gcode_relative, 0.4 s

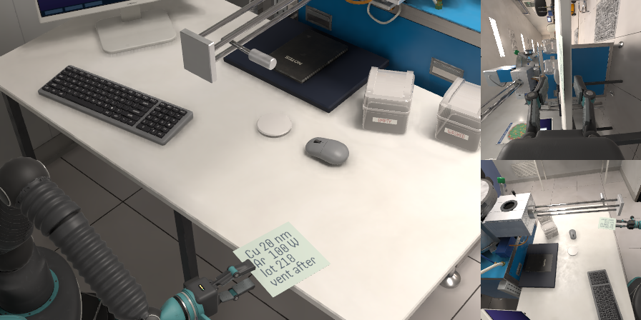R -209 -593 6, 53 -85 -7, -3 6 -100, 46. Camera -1168 -595 1218, 74 0 -68, -4 -100 -4

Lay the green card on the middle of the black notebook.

G91 G1 X9.2 Y-13.4 Z4.2 A0.0 B0.0 C0.0 S15.2
